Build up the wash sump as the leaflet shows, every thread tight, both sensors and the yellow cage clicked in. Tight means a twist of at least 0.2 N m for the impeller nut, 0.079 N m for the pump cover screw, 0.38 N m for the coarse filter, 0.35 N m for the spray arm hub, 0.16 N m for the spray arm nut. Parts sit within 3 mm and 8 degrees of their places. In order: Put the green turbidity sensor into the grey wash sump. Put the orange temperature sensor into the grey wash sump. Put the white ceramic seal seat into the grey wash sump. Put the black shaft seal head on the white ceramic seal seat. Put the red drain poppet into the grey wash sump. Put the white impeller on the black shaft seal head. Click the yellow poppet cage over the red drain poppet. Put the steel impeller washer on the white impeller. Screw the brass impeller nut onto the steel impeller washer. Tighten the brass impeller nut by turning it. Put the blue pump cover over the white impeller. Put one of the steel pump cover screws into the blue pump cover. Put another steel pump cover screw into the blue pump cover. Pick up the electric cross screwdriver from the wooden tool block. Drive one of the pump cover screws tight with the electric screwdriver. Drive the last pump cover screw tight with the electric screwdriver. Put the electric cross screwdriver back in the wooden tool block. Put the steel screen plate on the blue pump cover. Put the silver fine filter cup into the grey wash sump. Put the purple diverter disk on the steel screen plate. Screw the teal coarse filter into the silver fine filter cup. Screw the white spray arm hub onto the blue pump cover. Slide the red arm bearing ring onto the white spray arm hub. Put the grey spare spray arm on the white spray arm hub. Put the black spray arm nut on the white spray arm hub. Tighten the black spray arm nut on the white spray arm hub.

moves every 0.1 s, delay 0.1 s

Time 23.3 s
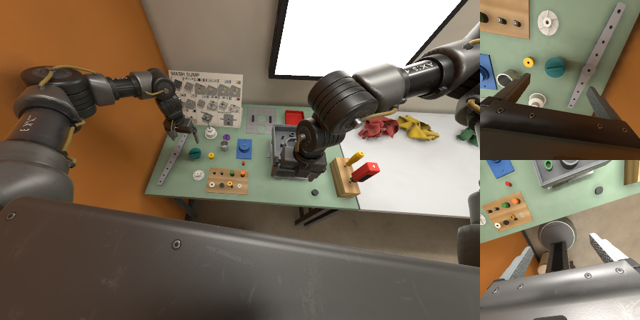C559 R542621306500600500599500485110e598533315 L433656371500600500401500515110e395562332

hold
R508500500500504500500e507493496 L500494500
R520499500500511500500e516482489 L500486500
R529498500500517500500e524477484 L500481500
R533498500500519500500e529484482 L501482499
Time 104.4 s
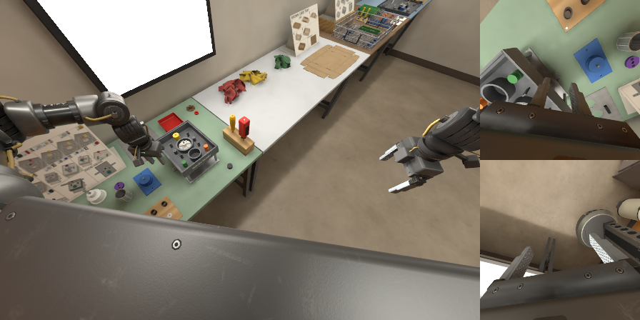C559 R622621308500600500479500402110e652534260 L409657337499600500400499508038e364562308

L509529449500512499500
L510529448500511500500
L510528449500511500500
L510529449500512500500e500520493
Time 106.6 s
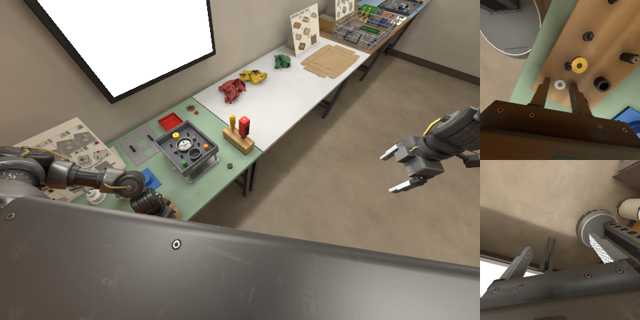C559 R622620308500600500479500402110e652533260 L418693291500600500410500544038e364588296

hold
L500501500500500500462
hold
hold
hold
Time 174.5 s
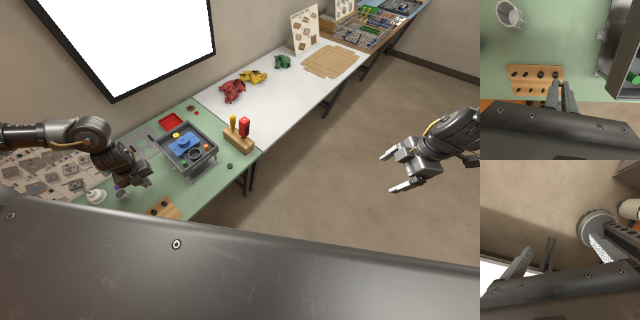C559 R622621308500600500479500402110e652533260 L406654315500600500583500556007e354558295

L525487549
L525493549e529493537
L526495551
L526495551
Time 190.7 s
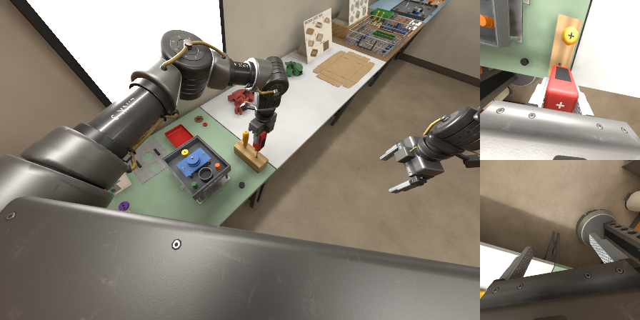C559 R621620308500600500479500402110e652533259 L521641360500600500572500569042e470547335

L475470498
L465470498e461472508
L459469497e457466505
L454470496500500500500e454468503
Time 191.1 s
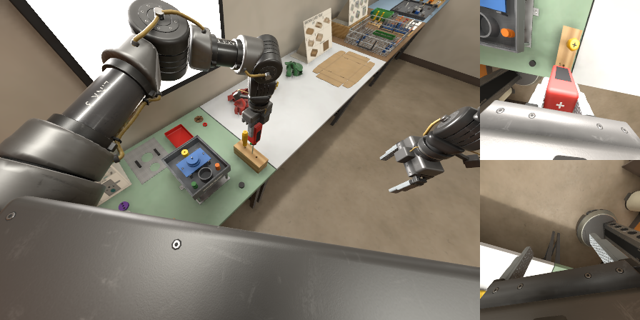C559 R621621308500600500479500402110e652533259 L513627359500600500572500569042e459536338

L454474494
L452479495
L450484495
L448489496
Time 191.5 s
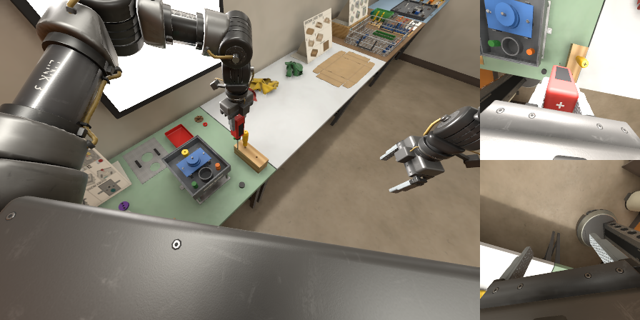C559 R621620308500600500479500402110e652533259 L494616358500600500572500569042e440526339

L446492496
L447493496e451492491
L448493495e451492488
L451494495e455495487
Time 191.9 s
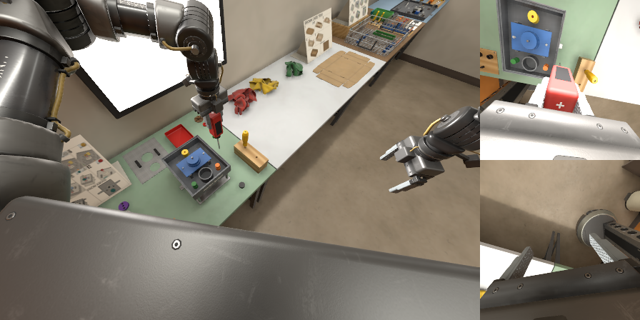C559 R622620308500600500479500402110e652533259 L473612356500600500572500569042e419523336

L457497495e461499488
L473506497e476503493
L489513499
L498513500
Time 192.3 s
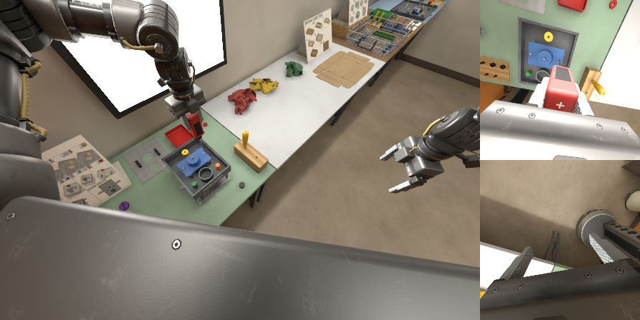C559 R622620308500600500479500402110e653533260 L456612355500600500572500569042e404522332

L501507500
L501502500
L500500499
hold
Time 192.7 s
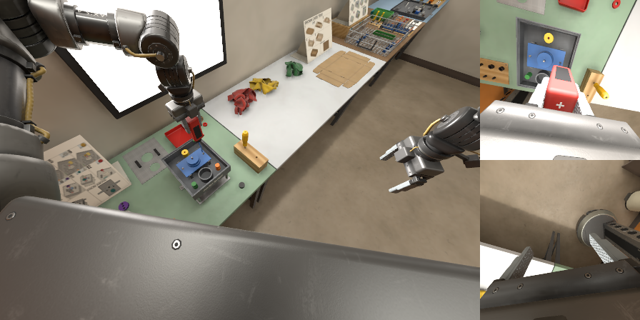C559 R621620308500600500479500402110e652533259 L456616354500600500572500569042e403525332

hold
hold
hold
hold
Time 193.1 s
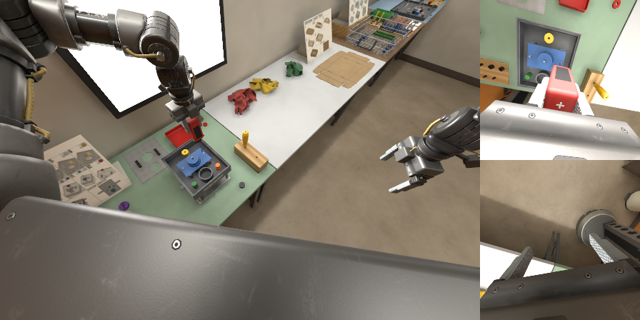C559 R622620308500600500479500402110e652533259 L456616354500600500572500569042e404525333

hold
hold
hold
L501500499
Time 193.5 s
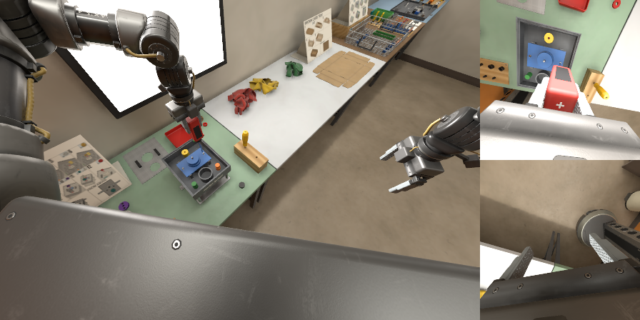C559 R621620308500600500479500402110e652533259 L456616354500600500572500569042e403525333

L503502499501500501500
L503502499
L501502499
L499502500
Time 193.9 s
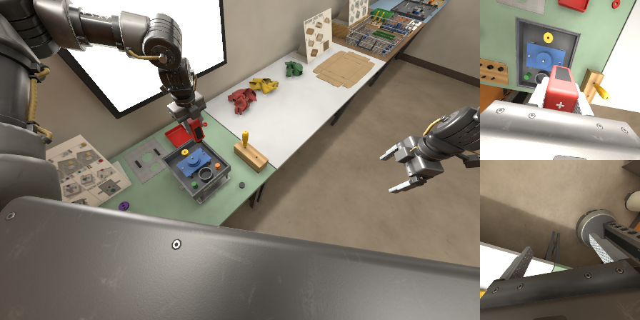C559 R621620308500600500479500402110e652533259 L456617354499600501572500569042e404525333

L499503500
L499503500
L500504500
L500504500
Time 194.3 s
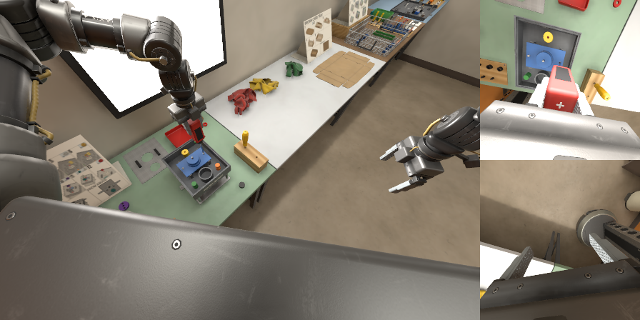C559 R621620308500600500479500402110e652533260 L456619354500600500572500569042e404526333

L500505500
L499506500
hold
hold
